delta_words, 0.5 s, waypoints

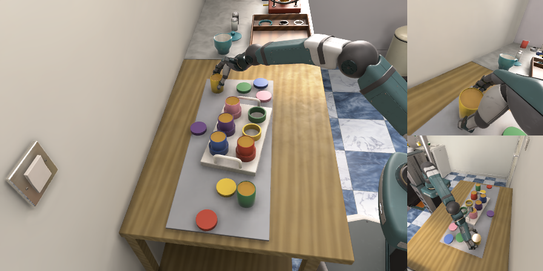R -13 748 1036, -55 83 -9, -15 0 99, 71, tips 15 4 124, 22 90 126, 4 90 126. Base. Camera 806, -7 72 69, 100 10 0

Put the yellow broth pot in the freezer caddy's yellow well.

R right 0 close 27t500513500i500484500m500486500 B500500501
